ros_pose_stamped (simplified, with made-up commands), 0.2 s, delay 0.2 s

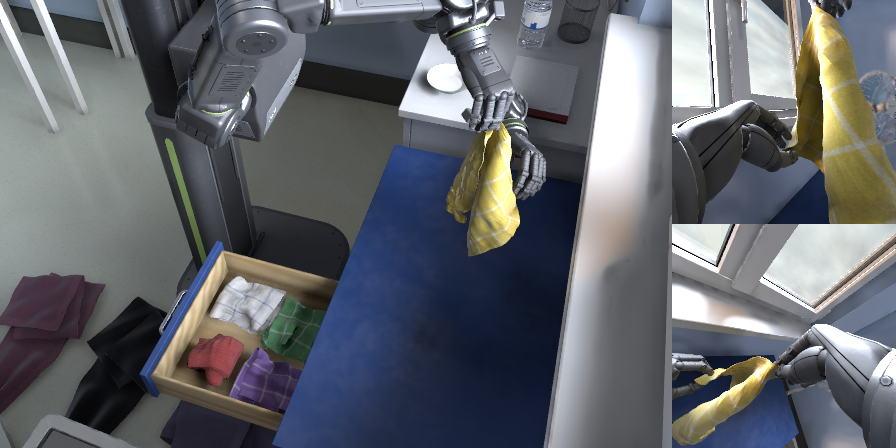R 567 -198 533, 9 -12 -99, 71 -68 15, 0, tips 11 39 104, 18 43 106, 2 38 106, -10 38 102, -24 39 92. L 621 -155 354, -1 -88 -48, -64 37 -67, 13, tips 13 -26 104, 18 -54 105, 3 -50 105, -10 -47 103, -24 -51 92. Base. Camera 606 -992 1217, -23 60 -77, 95 32 -3
right_pose: {position: {x: 0.5667, y: -0.1978, z: 0.5329}, orientation: {x: 0.917, y: 0.391, z: 0.018, w: 0.074}}
right_gripper: {position: 0.0000}
right_thumb: {thumb_x: 0.0113, thumb_y: 0.0391, thumb_z: 0.1039}
right_index: {index_x: 0.0185, index_y: 0.0427, index_z: 0.1057}
right_middle: {middle_x: 0.0021, middle_y: 0.0384, middle_z: 0.1057}
right_ring: {ring_x: -0.0105, ring_y: 0.0382, ring_z: 0.1020}
right_little: {little_x: -0.0235, little_y: 0.0395, little_z: 0.0917}
left_pose: {position: {x: 0.6205, y: -0.1554, z: 0.3536}, orientation: {x: 0.292, y: -0.808, z: 0.480, w: 0.179}}
left_gripper: {position: 0.0134}
left_thumb: {thumb_x: 0.0125, thumb_y: -0.0257, thumb_z: 0.1043}
left_index: {index_x: 0.0176, index_y: -0.0537, index_z: 0.1049}
left_middle: {middle_x: 0.0033, middle_y: -0.0497, middle_z: 0.1051}
left_ring: {ring_x: -0.0105, ring_y: -0.0472, ring_z: 0.1026}
left_little: {little_x: -0.0235, little_y: -0.0506, little_z: 0.0916}
base: {forward: 0.0000, left: 0.0000, turn_left: 0.000}

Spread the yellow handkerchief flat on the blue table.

right_pose: {position: {x: 0.5668, y: -0.1978, z: 0.5329}, orientation: {x: 0.917, y: 0.391, z: 0.018, w: 0.074}}
right_gripper: {position: 0.0001}
right_thumb: {thumb_x: 0.0152, thumb_y: 0.0583, thumb_z: 0.0948}
right_index: {index_x: 0.0160, index_y: 0.0288, index_z: 0.0997}
right_middle: {middle_x: 0.0039, middle_y: 0.0327, middle_z: 0.1017}
right_little: {little_x: -0.0235, little_y: 0.0400, little_z: 0.0917}
left_pose: {position: {x: 0.6204, y: -0.1553, z: 0.3539}, orientation: {x: 0.292, y: -0.808, z: 0.480, w: 0.179}}
left_gripper: {position: 0.0014}
left_thumb: {thumb_x: 0.0126, thumb_y: -0.0321, thumb_z: 0.1043}
left_index: {index_x: 0.0176, index_y: -0.0487, index_z: 0.1049}
left_middle: {middle_x: 0.0033, middle_y: -0.0417, middle_z: 0.1052}
left_ring: {ring_x: -0.0104, ring_y: -0.0429, ring_z: 0.1025}
left_little: {little_x: -0.0236, little_y: -0.0440, little_z: 0.0916}
base: {forward: -0.0002, left: -0.0001, turn_left: 0.000}
